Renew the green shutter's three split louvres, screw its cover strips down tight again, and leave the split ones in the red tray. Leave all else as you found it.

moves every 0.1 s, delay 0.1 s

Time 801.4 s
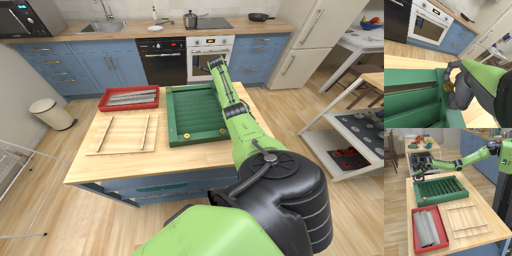C552 R539618429500600500549500587005t505533606i530561607m506544572r490541564e543586336 E465552

Rt504504499
Rt505503498i496497498
Rt507502498i495497498
Rt508502498i494497498
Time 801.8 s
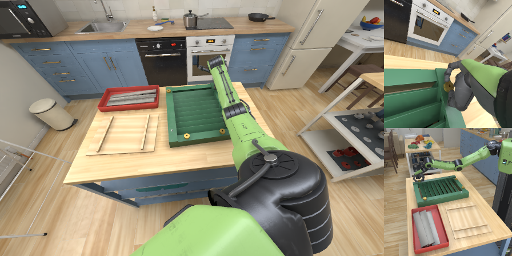C552 R539617429500600500549500587005t507534606i528562608m506544572r490541564e543586336 E465552

Rt509501498i494497498
Rt509502497i494495497
Rt508502497i495495497
hold
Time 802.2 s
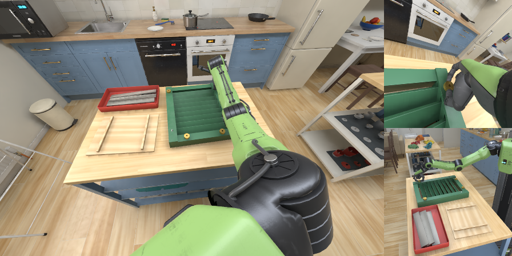C552 R539617429500600500549500587008t514532607i521565609m506544572r490541564e543586336 E465552

Rt504498499i498499499
Rt503497499i498502499
Rt503496500i499504500
Rt499497500i501503500
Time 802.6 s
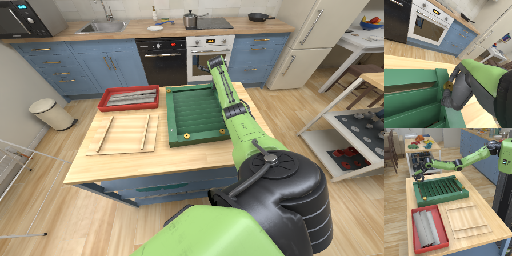C552 R539618429500600500549500587012t519529606i517567608m506544572r490541564e543586336 E465552

Rt493499500i507501500
Rt487502500i512498500
Rt486503500i512495500
Rt491504500i507495500
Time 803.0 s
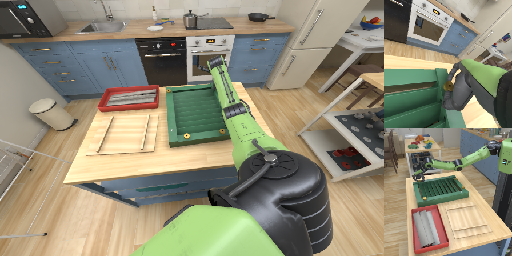C552 R539618429500600500549500587014t510528606i527568608m506544572r490541564e543586336 E465552

Rt498506499i501494499
Rt503507499i496493499
Rt505507499i496493498
Rt505504500i497496499
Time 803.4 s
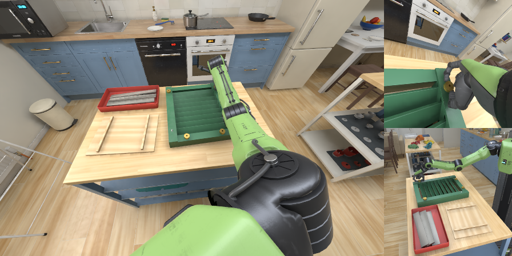C552 R539617429500600500549500587004t505534605i529561608m506544572r490541564e543586336 E465552

Rt505503499i496496498
Rt506502499i495497498
Rt507502498i494497498
Rt509501498i494497498
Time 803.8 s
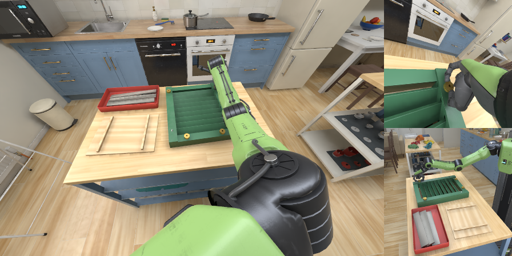C552 R539617429500600500549500587005t506534606i527562609m506544572r490541564e543586336 E465552

Rt510501497i494496497
Rt510502497i494495497
Rt510502497
Rt509503497
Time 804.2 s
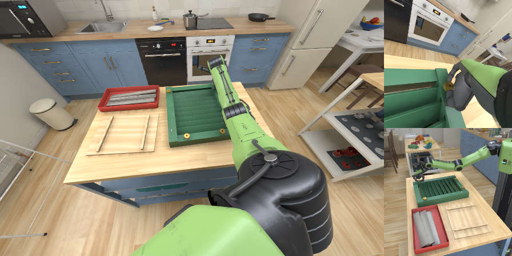C552 R539617429500600500549500587009t512532606i519566609m506544572r490541564e543586336 E465552

Rt507497499i499500499
Rt506496499i499503499
Rt503497499i500504499
Rt496499500i505502500
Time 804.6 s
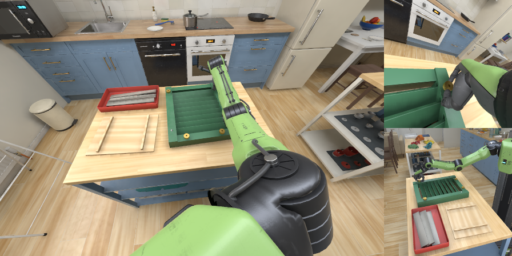C552 R539618429500600500549500587014t519527606i517568608m506544572r490541564e543586336 E465552

Rt489501500i510499500
Rt486502500i513496500
Rt489504500i509495500
Rt496505500i503494500
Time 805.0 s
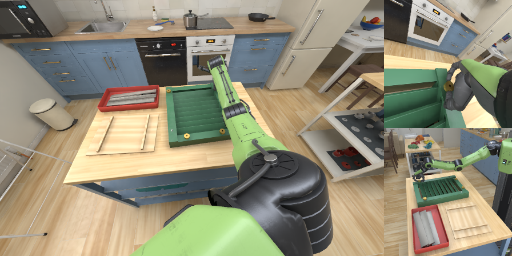C552 R539618429500600500549500587012t507528606i529566608m506544572r490541564e543586336 E465552

Rt502507499i498493499
Rt505507499i496492498
Rt505505499i496495498
hold
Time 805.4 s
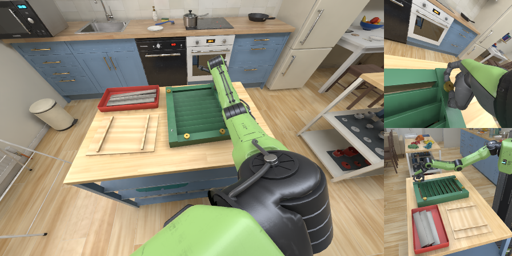C552 R539617429500600500549500587004t506533606i530561608m506544572r490541564e543586336 E465552

Rt505503499i495496498
Rt507502498i495497498
Rt508502498i494497498
Rt509502497i494496497
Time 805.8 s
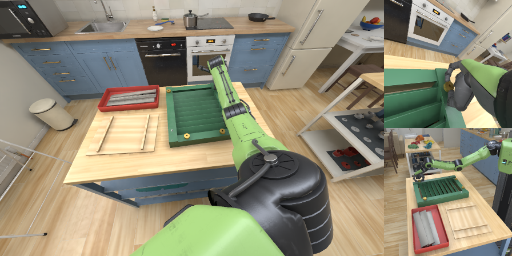C552 R539617429500600500549500587006t508533606i526563609m506544572r490541564e543586336 E465552

Rt509502497i494496497
Rt509502497i495495497
Rt509503497
Rt507502498
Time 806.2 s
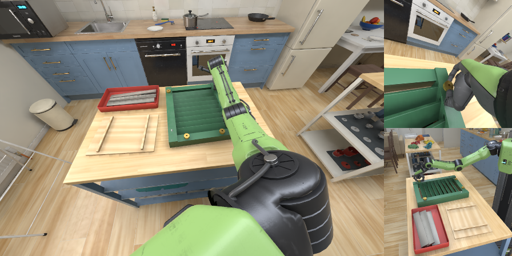C552 R539618429500600500549500587009t513531606i519566609m506544572r490541564e543586337 E465552

Rt506500499i499499499
Rt505497499i499503500
Rt504496499i499504500
hold
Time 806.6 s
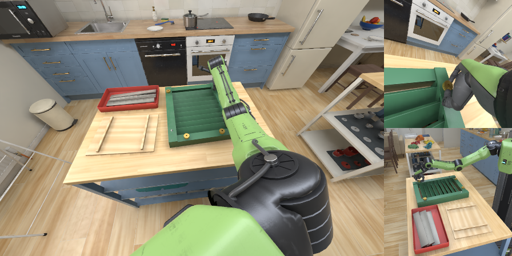C552 R539618429500600500549500587013t518528606i517567608m506544572r490541564e543586336 E465552

Rt500499500
Rt499500500i501501500
R501500499
Rt500499500i500500499
Rt498498501i499500500m500499502r500499502
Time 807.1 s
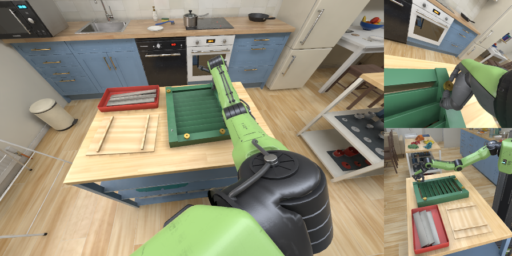C552 R540618429500600500549500587016t518526605i518569608m506544572r490541564e543586336 E465552

Ri499500500m500499503
R500499500500500500500r500499502
R500497500m500500501
R499493500e499493500
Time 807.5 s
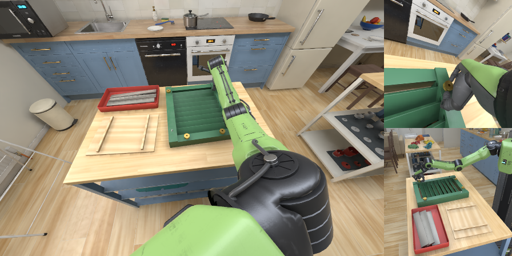C552 R540617429500600500549500587017t517525606i517569608m506543575r490540566e543586336 E465552

R499489500e499488500
R499485500e499483500
R500482499e500481500
R500477500e500477500
